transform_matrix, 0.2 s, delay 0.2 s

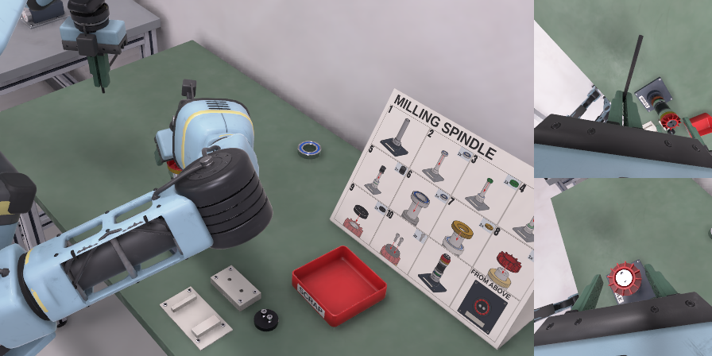R 538 14 191, 16 62 -77, 97 -26 0, 74. L 496 217 271, 1 0 -100, 66 -75 1, 4. Base. Camera -7 -895 1006, 49 59 -64, 77 -64 1
right matrix: 0.197 0.967 0.164 0.538 0.743 -0.256 0.619 0.014 0.640 0.000 -0.768 0.191; gripper: 0.074
left matrix: 0.755 0.656 0.005 0.496 0.656 -0.755 -0.003 0.217 0.002 0.006 -1.000 0.271; gripper: 0.004
base: 0.000 0.000 0.000

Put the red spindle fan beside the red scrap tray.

right matrix: 0.195 0.966 0.170 0.538 0.741 -0.258 0.620 0.017 0.643 0.005 -0.766 0.189
left matrix: 0.755 0.656 0.007 0.496 0.656 -0.755 -0.003 0.216 0.003 0.007 -1.000 0.272; gripper: 0.000
